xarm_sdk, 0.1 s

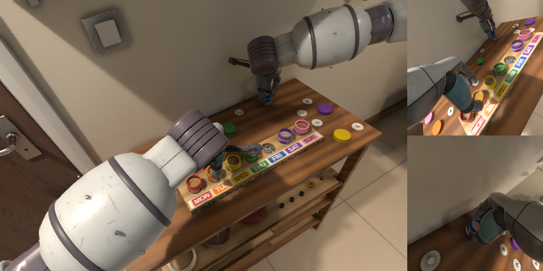R 817 -200 35, -1 0 -100, 50 -86 0, 36, tips 21 30 154, 30 86 155, 6 85 155. L 598 132 94, 0 -1 -100, -90 43 -1, 56, tips 21 -20 153, 30 -96 155, 6 -96 154. Camera 245 283 609, 65 -23 -73, -45 -89 -11
right.set_servo_cartesian([816.7, -200.4, 35.5, -179.9, 0.3, 30.2])
right.set_gripper_position(256)
right.move_thumb(21.2, 29.6, 154.1)
right.move_index(30.2, 86.2, 155.1)
right.move_middle(6.0, 85.5, 155.2)
left.set_servo_cartesian([598.5, 132.5, 94.2, -179.6, -0.3, -115.5])
left.set_gripper_position(399)
left.move_thumb(21.4, -19.8, 153.3)
left.move_index(30.1, -95.8, 155.1)
left.move_middle(5.6, -96.4, 154.5)

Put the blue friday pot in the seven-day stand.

right.set_servo_cartesian([816.6, -200.8, 35.7, -179.9, 0.3, 30.1])
right.set_gripper_position(148)
right.move_thumb(21.7, 38.7, 151.5)
right.move_index(29.7, 78.1, 153.1)
right.move_middle(6.0, 81.8, 153.7)
left.set_servo_cartesian([597.3, 159.1, 96.3, -179.8, 0.1, -115.5])
left.set_gripper_position(401)
left.move_thumb(21.6, -19.3, 153.2)
left.move_index(30.1, -95.8, 155.0)
left.move_middle(5.6, -96.6, 154.4)
